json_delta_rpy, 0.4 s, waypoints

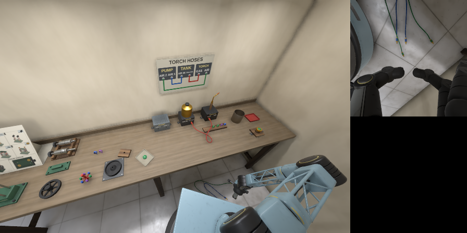R 439 -257 346, 3 -15 -99, 90 -43 9, 18, tips 0 -22 158, 30 123 158, 0 20 160, -30 124 157. Base. Head 15 45. Camera 19 225 1621, 68 19 -71, 27 -96 0

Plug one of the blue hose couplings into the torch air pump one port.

{"arm": {"position": {"x": -5.4, "y": 4.1, "z": -6.3}, "rotation": {"roll": -0.2, "pitch": 0.4, "yaw": 0.1}, "thumb": {"thumb_x": 0.0, "thumb_y": -0.5, "thumb_z": 0.1}, "index": {"index_x": 0.0, "index_y": 1.8, "index_z": -1.7}, "middle": {"middle_x": 0.0, "middle_y": 0.5, "middle_z": -0.3}, "ring": {"ring_x": 0.0, "ring_y": -0.5, "ring_z": 0.3}}}
